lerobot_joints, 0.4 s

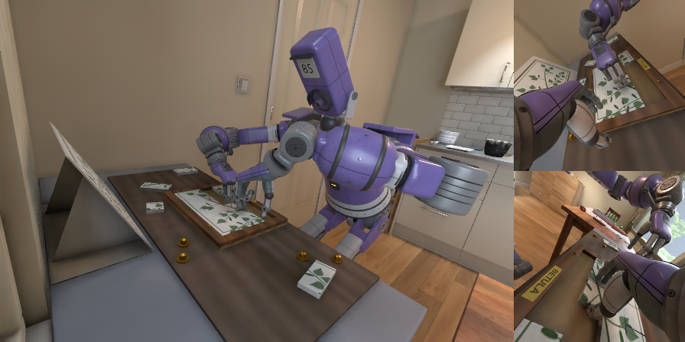R joints 108 43 -73 101 112 -63 -48, 481 -29 40, -5 18 -98, -13 97 18, 54, tips 15 12 125, 24 80 125, 6 81 126, -10 40 63. L joints 129 57 -83 107 106 -63 -21, 520 137 110, 0 0 -100, -37 93 0, 53, tips 15 -13 125, 24 -81 125, 6 -81 125, -10 -40 66. Torso joints 252. Base. Camera 838 597 383, -54 -79 -30, -84 54 11
{"right_j1.pos": 108.2, "right_j2.pos": 42.9, "right_j3.pos": -72.6, "right_j4.pos": 101.4, "right_j5.pos": 112.2, "right_j6.pos": -63.3, "right_j7.pos": -48.3, "right_grip.pos": 56, "right_thumb_x.pos": 15.0, "right_thumb_y.pos": 12.1, "right_thumb_z.pos": 124.6, "right_index_x.pos": 23.6, "right_index_y.pos": 80.3, "right_index_z.pos": 125.4, "right_middle_x.pos": 6.0, "right_middle_y.pos": 80.9, "right_middle_z.pos": 125.6, "right_ring_x.pos": -10.0, "right_ring_y.pos": 40.2, "right_ring_z.pos": 63.3, "left_j1.pos": 128.7, "left_j2.pos": 57.1, "left_j3.pos": -83.2, "left_j4.pos": 106.7, "left_j5.pos": 105.9, "left_j6.pos": -62.8, "left_j7.pos": -21.0, "left_grip.pos": 55, "left_thumb_x.pos": 15.1, "left_thumb_y.pos": -12.7, "left_thumb_z.pos": 124.5, "left_index_x.pos": 23.5, "left_index_y.pos": -80.8, "left_index_z.pos": 125.1, "left_middle_x.pos": 6.4, "left_middle_y.pos": -80.6, "left_middle_z.pos": 125.2, "left_ring_x.pos": -9.9, "left_ring_y.pos": -39.8, "left_ring_z.pos": 65.7, "t1.pos": 252.4, "forward.pos": 0.0, "left.pos": 0.0, "turn_left.pos": 0.0}

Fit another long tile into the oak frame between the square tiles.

{"right_j1.pos": 110.6, "right_j2.pos": 45.6, "right_j3.pos": -70.7, "right_j4.pos": 103.4, "right_j5.pos": 113.4, "right_j6.pos": -64.7, "right_j7.pos": -44.4, "right_grip.pos": 75, "right_thumb_x.pos": 15.0, "right_thumb_y.pos": 1.7, "right_thumb_z.pos": 124.6, "right_index_x.pos": 23.6, "right_index_y.pos": 92.2, "right_index_z.pos": 125.4, "right_middle_x.pos": 6.0, "right_middle_y.pos": 92.6, "right_middle_z.pos": 125.6, "right_ring_x.pos": -10.0, "right_ring_y.pos": 40.2, "right_ring_z.pos": 65.2, "left_j1.pos": 128.7, "left_j2.pos": 57.1, "left_j3.pos": -83.3, "left_j4.pos": 106.7, "left_j5.pos": 105.9, "left_j6.pos": -62.7, "left_j7.pos": -20.9, "left_grip.pos": 55, "left_thumb_x.pos": 15.3, "left_thumb_y.pos": -12.9, "left_thumb_z.pos": 124.5, "left_index_x.pos": 23.5, "left_index_y.pos": -80.1, "left_index_z.pos": 125.1, "left_middle_x.pos": 6.5, "left_middle_y.pos": -80.6, "left_middle_z.pos": 125.2, "left_ring_x.pos": -9.9, "left_ring_y.pos": -39.8, "left_ring_z.pos": 65.8, "t1.pos": 253.0, "forward.pos": -0.2, "left.pos": 0.1, "turn_left.pos": 0.0}
